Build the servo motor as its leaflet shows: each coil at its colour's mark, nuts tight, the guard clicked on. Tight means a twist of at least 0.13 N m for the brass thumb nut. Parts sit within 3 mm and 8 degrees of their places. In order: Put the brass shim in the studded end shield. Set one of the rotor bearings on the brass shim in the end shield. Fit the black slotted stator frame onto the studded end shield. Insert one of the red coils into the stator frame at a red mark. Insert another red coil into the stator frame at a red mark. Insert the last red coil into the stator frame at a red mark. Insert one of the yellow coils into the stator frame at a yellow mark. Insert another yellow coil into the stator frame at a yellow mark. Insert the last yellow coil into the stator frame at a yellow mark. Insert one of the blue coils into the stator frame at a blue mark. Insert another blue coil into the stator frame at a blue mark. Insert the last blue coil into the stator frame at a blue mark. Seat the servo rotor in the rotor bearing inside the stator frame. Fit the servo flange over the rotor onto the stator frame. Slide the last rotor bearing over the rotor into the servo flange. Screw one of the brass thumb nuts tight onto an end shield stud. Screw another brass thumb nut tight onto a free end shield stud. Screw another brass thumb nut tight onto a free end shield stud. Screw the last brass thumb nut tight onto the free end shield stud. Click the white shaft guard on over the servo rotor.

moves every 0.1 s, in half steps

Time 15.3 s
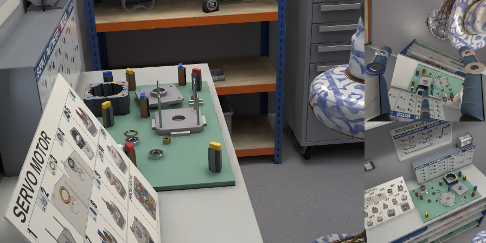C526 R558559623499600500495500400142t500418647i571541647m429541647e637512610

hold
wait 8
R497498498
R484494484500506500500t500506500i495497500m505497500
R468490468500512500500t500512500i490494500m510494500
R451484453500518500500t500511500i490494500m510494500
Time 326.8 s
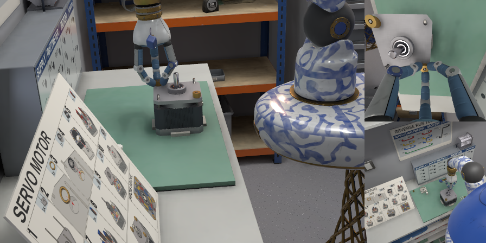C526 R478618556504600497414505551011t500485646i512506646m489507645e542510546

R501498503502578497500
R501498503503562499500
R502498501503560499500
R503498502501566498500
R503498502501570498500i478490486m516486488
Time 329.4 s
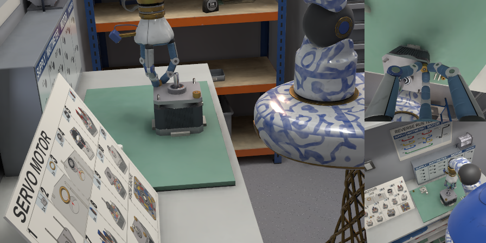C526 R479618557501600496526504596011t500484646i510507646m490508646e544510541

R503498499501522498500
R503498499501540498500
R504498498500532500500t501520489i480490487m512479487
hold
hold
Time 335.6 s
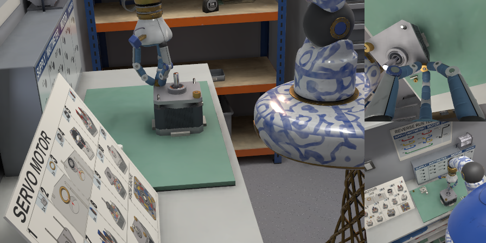C526 R478618557503600496437505578012t500483646i512505646m491508645e543510546

R502498501501540498500t500519490i478489485m516484487
R503498499501530498500i477490485
R501498498500512500500i476491485
Rm515483487
R500498500
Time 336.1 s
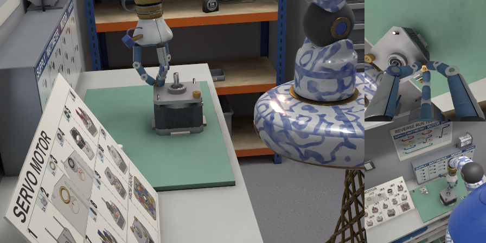C526 R479618557503600496454505588012t500484646i513504646m492508645e543510545

R500498500500504500500
R502498501503524499500t501518490i475493485m514482487
R502498501503540499500
R501498498500532500500
hold
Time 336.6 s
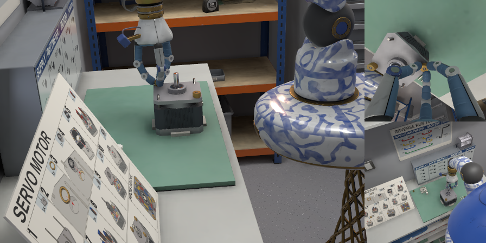C526 R479617557502600496472505596011t500483646i511506646m492508645e543510544

Rt501518490m513481488
hold
R502498501500504500500t501519490i478489486m512480488
R503500499501524498500e500502488
R503500499501540498500
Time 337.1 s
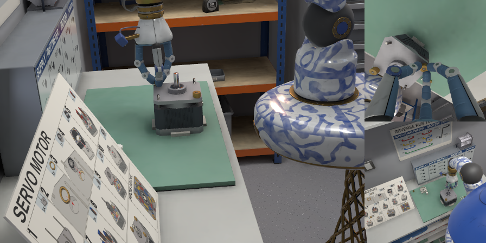C526 R479618557502600496480505598011t500483646i510506646m492508645e543510543

R503498499501530498500t501519490i479490486m512479487
hold
R503500499500504500500t501519490m511478487
hold
Rt501519489i478492486m510477487
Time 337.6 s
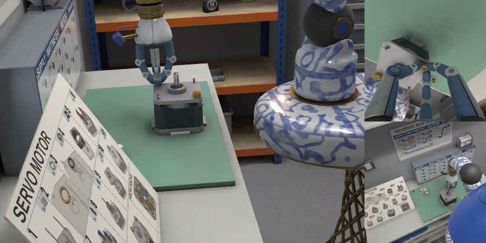C526 R479618557502600496493505600011t500483647i511505646m493508645e543510543

R502498497501502498500
R504498498501518498500
R504500498501530498500t501519490m509476488
R504498498500524500500
Rt501520490i482490488m507477489
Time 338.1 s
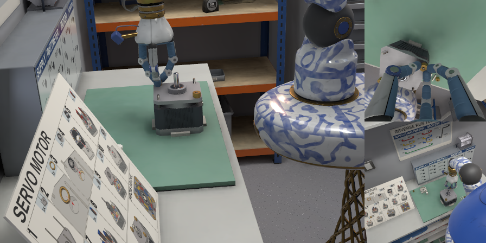C526 R479617557502600496508504600010t500482647i508508645m494507644e543510542

Rt501521489i483489488
Rt501521489i488485489m506479490
R494502499500500500500t501515492i496494496m507493495
R495502504499496497500t500502499i508503504m498505502
R494500503497492494500t500493501i516507507m494514505
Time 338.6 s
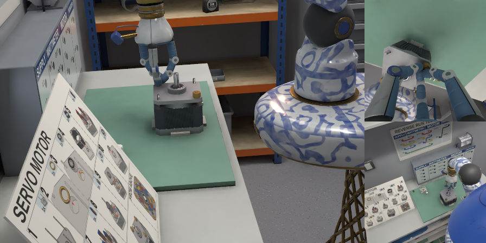C526 R479617556503600495508505600005t500486645i496504638m491492641e543510542

R494500503498492496500t500489502i521509508m489516505
Rt500489501i523509508m489514504
Rt500495501i525510509m491512503
Rt500500499i526510509m497507501
Rt500502500i527510509
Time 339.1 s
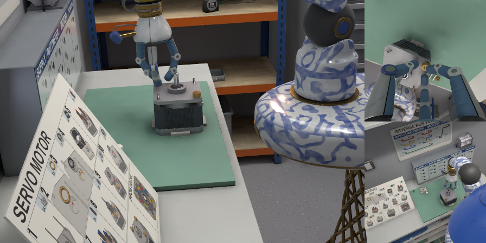C526 R479616556504600494505506600023t500476646i508507640m479511647e542510542

Ri529511509m501501500
Ri530512509
R496508500498494499500i530513509
R498500499497464498500i499500500
R500494500493430500500i486495498
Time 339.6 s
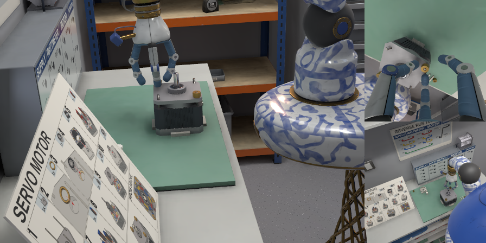C526 R478617556506600494494507600042t500477647i537518650m480511647e541511542

R500496500489404503500i484493497
R500498500490390506500i490496498
R500500500491384508500
R498500499491384508500
R498502499492394509500
